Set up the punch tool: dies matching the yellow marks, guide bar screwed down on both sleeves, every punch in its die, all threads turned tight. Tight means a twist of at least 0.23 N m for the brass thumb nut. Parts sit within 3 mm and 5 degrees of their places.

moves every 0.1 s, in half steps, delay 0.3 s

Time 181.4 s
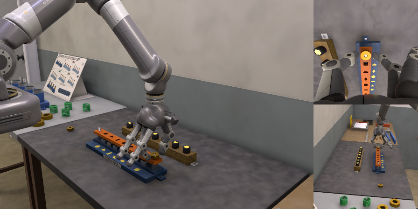C516 R500607480499600500441499419037t500468676i530623659m500529678r470622659e439468512

R498502499497496503500t500504498i500502498m500491497
Rt500514494i500499501m500474489r500499500
R498502499t500524489i500495504m500461480r500496503
R499500502500504500500t500525489i500492506r500493505
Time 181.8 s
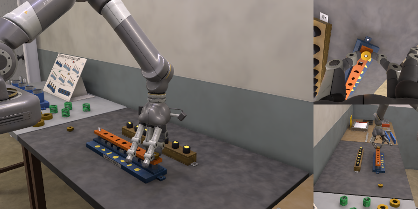C516 R501607480496600493456492411027t500475676i530622659m500525679r470621660e438470514

R497500501500518500500t500527489i500491507m500461480r500494504
R497500501500532500500t500527489i500492506m500459479r500497502
R499500502500538500500t500527488i500492505r500499500
R500500500500538500500
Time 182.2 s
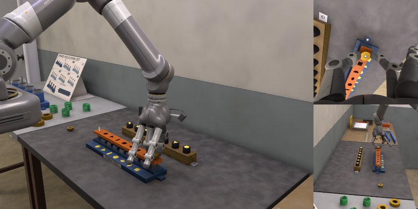C516 R501608480496600493453492412024t500475675i530616665m500522677r470611668e438470515

R500498500500536500500t500526489i500496503
R500498500500536500500t500525489i500494504m500460479r500504497
R500500500500532500500
R500498500500526500500i500501499m500461480
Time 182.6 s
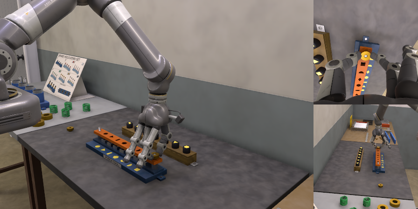C516 R500608480494600495431492428023t500476675i530607671m500522677r470603673e438474518

R500498500500516500500
hold
hold
R500500500500516500500
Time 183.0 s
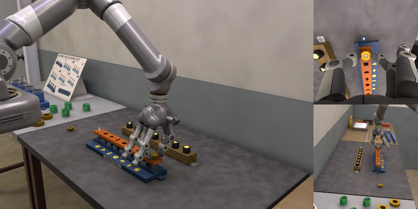C516 R500608480493600496418492444023t500476675i530600675m500522677r470602674e438476519

R501500498500532500500
R501498498500542500500
R500498500500546500500
R500500500500548500500
